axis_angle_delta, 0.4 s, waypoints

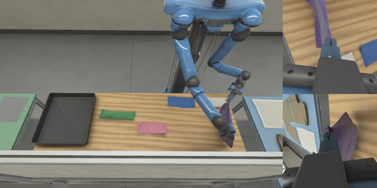R 691 159 217, 17 68 -72, 12 -73 -67, 2. L 407 224 217, 59 -37 -72, -50 -86 4, 2. Base. Camera 1029 -481 1278, -54 0 -84, -1 100 1

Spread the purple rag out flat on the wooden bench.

right position: -0.1 -3.2 -2.5; rotation: -0.53 -0.52 0.67 4.6; gripper: 0.3
left position: -0.3 -4.2 -2.4; rotation: -0.12 -0.05 0.99 0.4; gripper: 0.0
base: 0.0 0.0 0.0
